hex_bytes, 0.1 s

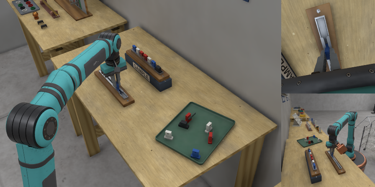R -188 891 1138, 0 100 -1, -85 0 -52, 11. Base. Camera 1827, -5 64 76, 100 8 0

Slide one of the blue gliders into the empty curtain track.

7138017FC800800800FFF800800800
